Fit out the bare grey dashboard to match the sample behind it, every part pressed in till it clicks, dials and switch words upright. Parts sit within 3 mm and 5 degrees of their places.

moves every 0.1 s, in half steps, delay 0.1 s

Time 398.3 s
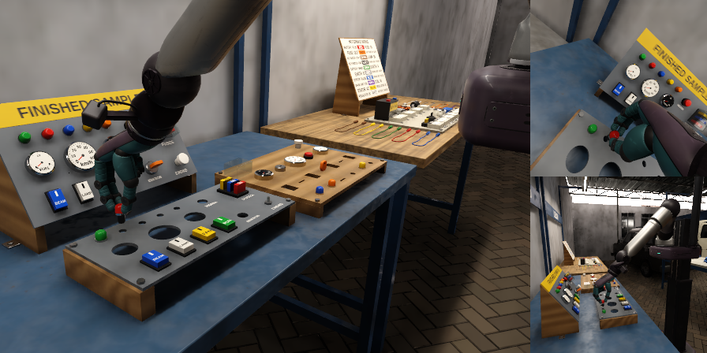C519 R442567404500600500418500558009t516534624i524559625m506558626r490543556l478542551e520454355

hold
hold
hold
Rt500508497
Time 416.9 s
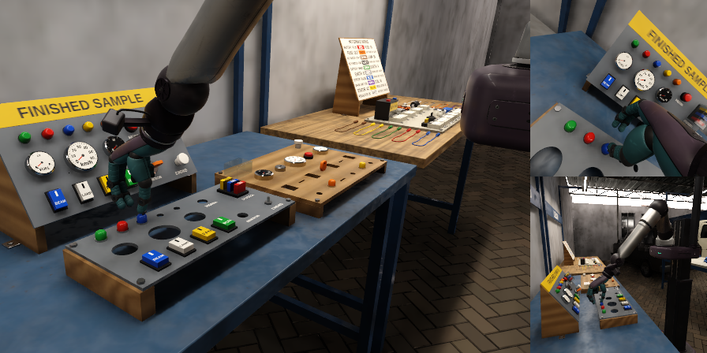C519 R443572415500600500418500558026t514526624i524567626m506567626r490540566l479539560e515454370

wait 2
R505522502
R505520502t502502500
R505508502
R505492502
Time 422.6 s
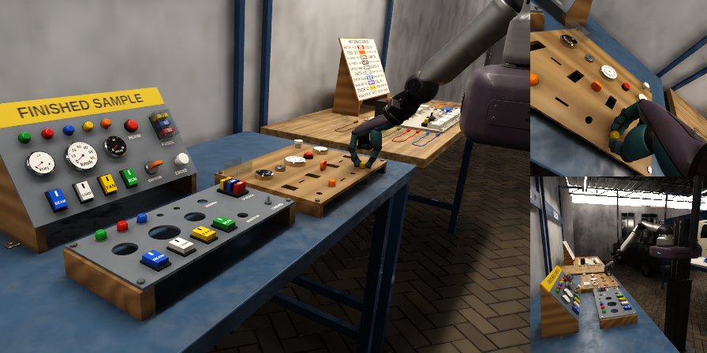C519 R566579512500600500418500558012t515532625i524559626m507559626r490540566l479539560e637461464

Rt500503499i499498499m500498498
Rt501508497i499497498m499496497r500500498l500500498
Rt501513496i498496498m499495497r500500497l500500497
Rt501511497
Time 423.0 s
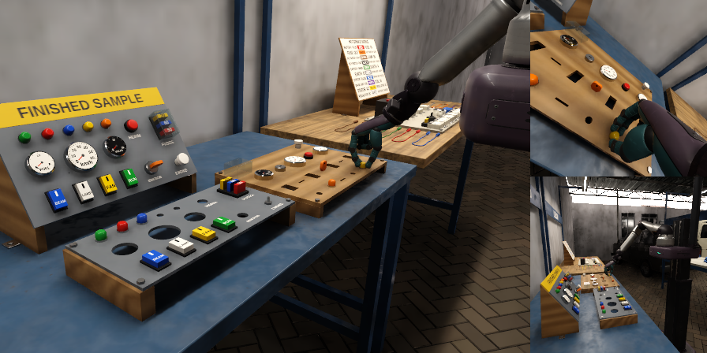C519 R566579512500600500418500558010t515533624i524558625m506558625r490540564l479539558e637461464

Rm500495498r500500497l501500497
R499494498t500509498r500500497
R499490498l501501498
R499484498r500500497l500500498
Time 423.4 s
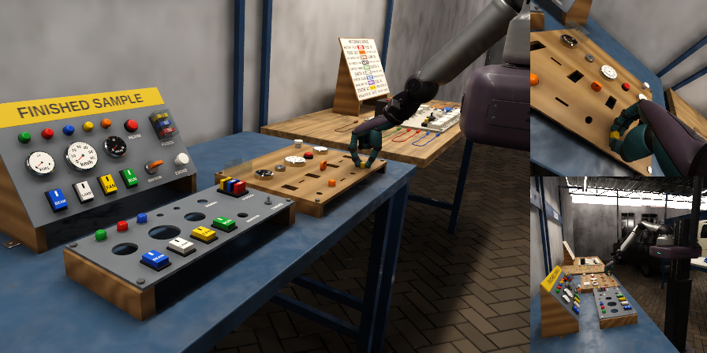C519 R566578512500600500418500558010t515534624i523558626m506558626r490540561l479540555e637461464

R501476497
R501466497r500501497l500500498
R498456496
R492442493
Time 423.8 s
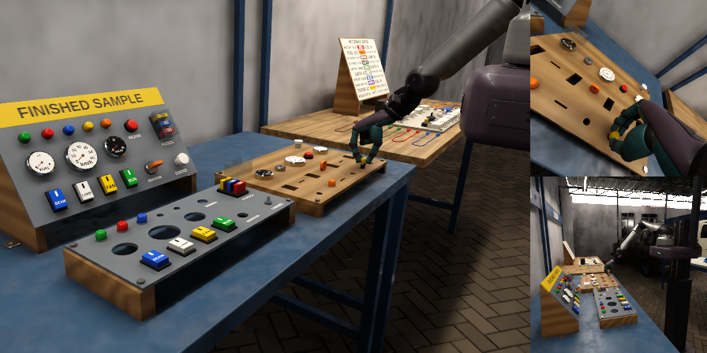C519 R566574512500600500418500558010t515534624i523558626m506558626r490541558l479540553e638458463

R482428484r500501499l500501499
R457426463
R428434438
R403454417t500509497r499501499l500501499
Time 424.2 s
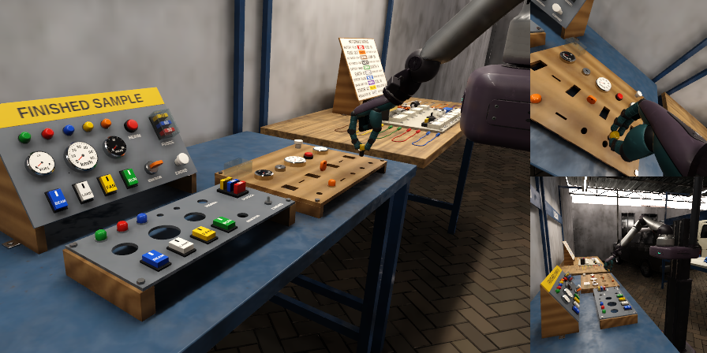C519 R561564508500600500418500558010t515534624i523558626m506558626r490541557l478541552e631445461

R391472405
R385484403
R387490402
R387494402t500510497i499494498m500494498r500501499
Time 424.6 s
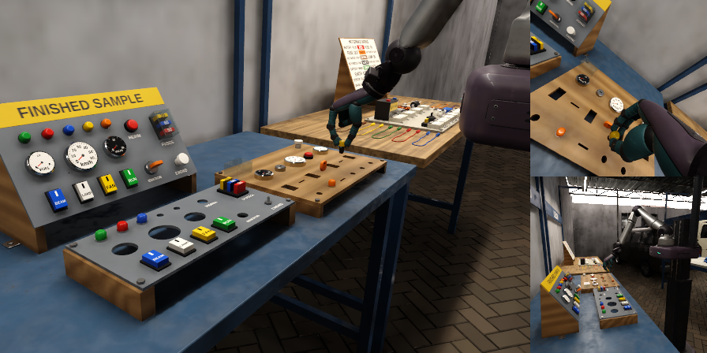C519 R543561494500600500418500558009t515534624i523558626m506558626r490542556l478542551e601430461

R387496402
R385498401
R385498401
R385498401
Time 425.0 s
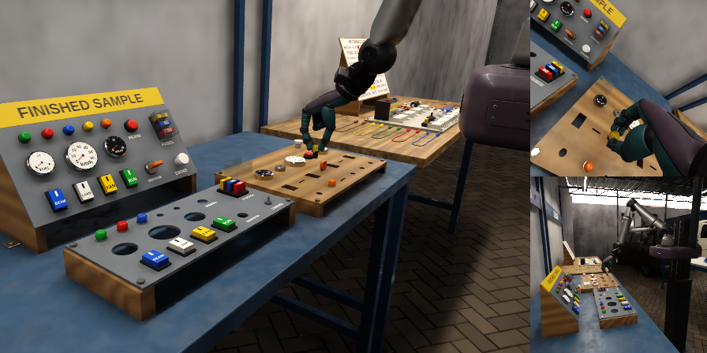C519 R525560479500600500418500558009t515534624i524558626m506558626r490543556l478542551e574425454

R385498401
R386498400
R386498398
R384498399
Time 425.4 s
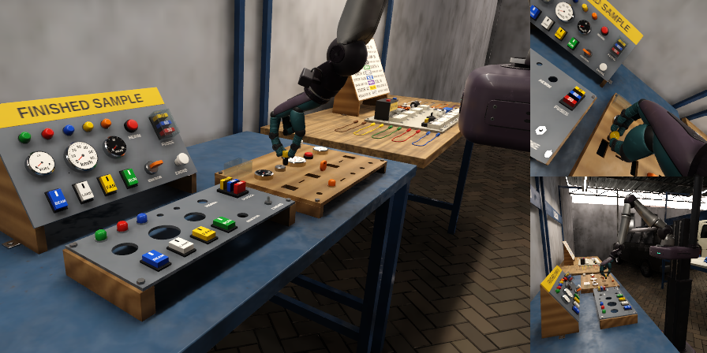C519 R509560466500600500418500558009t515534624i524558626m506558626r490543556l478542551e558424445

R384498399
R385498401
R385498401
R385498401
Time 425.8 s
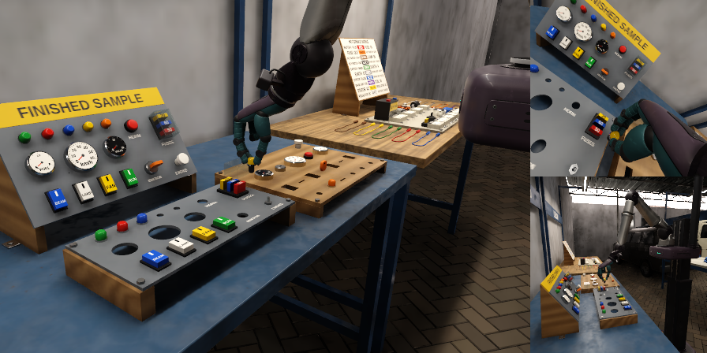C519 R488560449500600500418500558009t515534624i524558626m506558626r490543556l478542551e538425424

R386498398
R385498401
R385500401
R387504402
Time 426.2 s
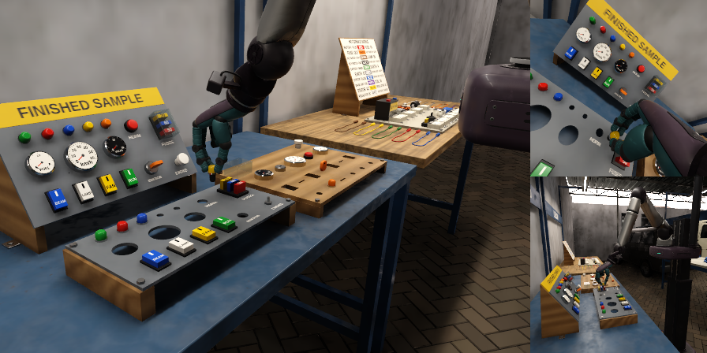C519 R472560436500600500418500558009t515534624i524558626m506558626r490543556l478542551e529427409

R392508406
R412518423
R440528446
R469530470
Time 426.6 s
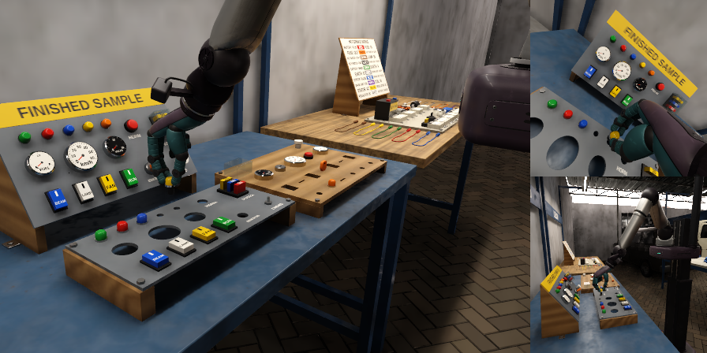C519 R456562422500600500418500558009t515534624i524558626m506558626r490543556l478542551e521435386

R488526488
R496518495
hold
hold
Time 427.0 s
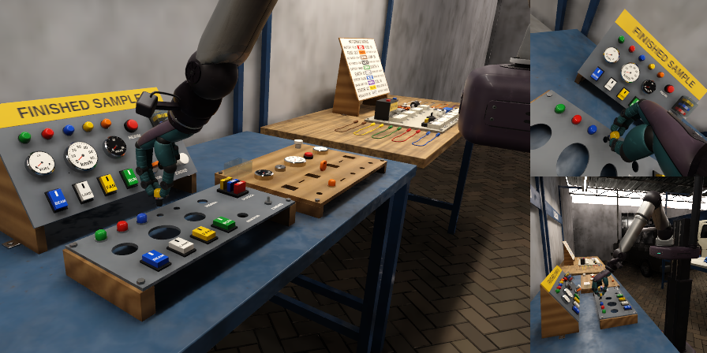C519 R453567420500600500418500558009t515534624i524558626m506558626r490543556l478542551e518441380

hold
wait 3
R505498502
R506498504
hold
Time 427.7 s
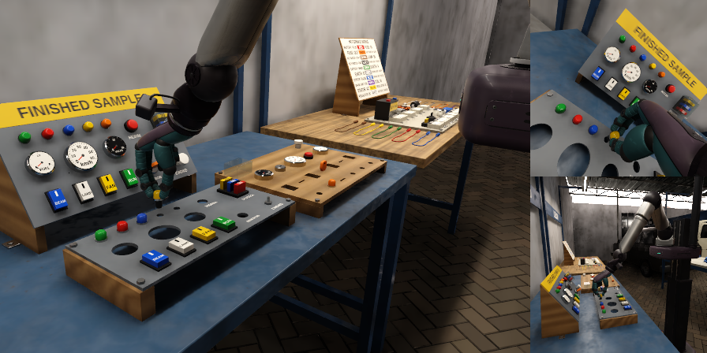C519 R453567420500600500418500558009t515534624i524558626m506558626r490543556l478542551e518441380

hold
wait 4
R503498503
hold
hold
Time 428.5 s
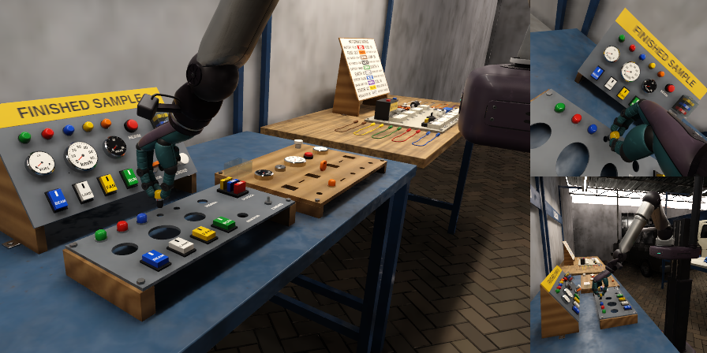C519 R453567420500600500418500558009t515534624i524558626m506558626r490543556l478542551e518441381

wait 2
R502506499
R502512499503500501500
R503518501
R503518501
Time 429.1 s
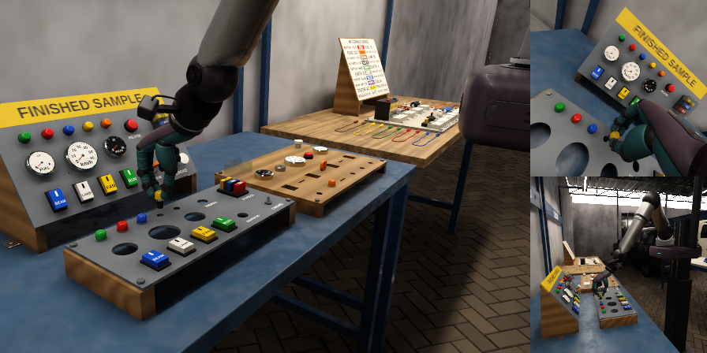C519 R453568420500600500418500558009t515534624i524558626m506558626r490543556l478542551e518442381

R503520501
R503520501
hold
hold
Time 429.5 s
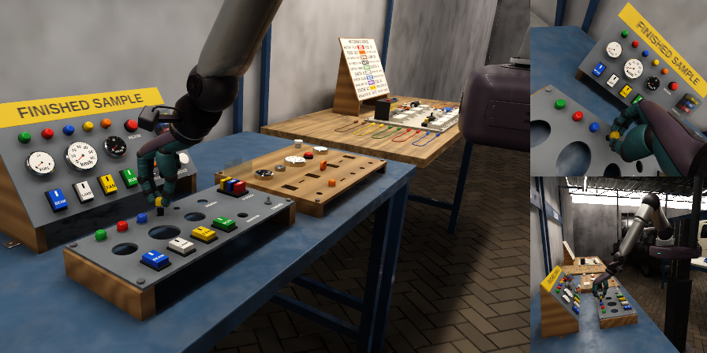C519 R453571420500600501418499558009t515534624i524558626m506558626r490543556l478542551e516445382

hold
R504500500
hold
hold
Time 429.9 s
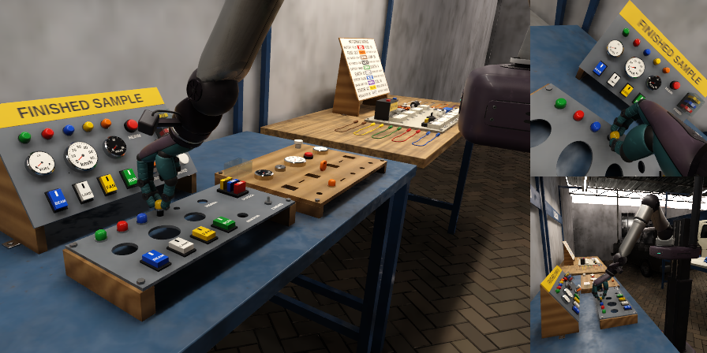C519 R453572420500600501418499558009t515534624i524558626m506558626r490543556l478542551e516445382

hold
R503504501
R503508501
R503510501
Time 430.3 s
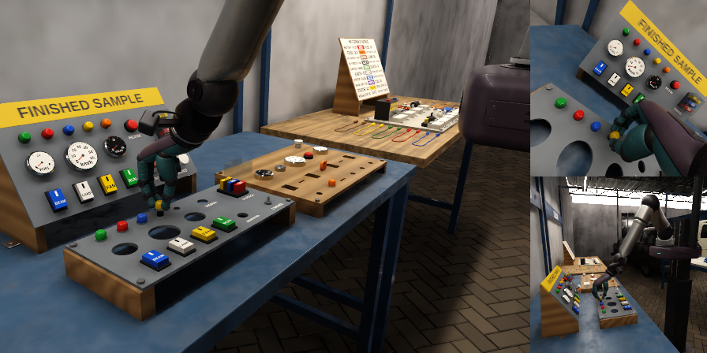C519 R453573420500600501418499558009t515534624i524558626m506558626r490543556l478542551e516445382

R503510501
hold
hold
R503500501
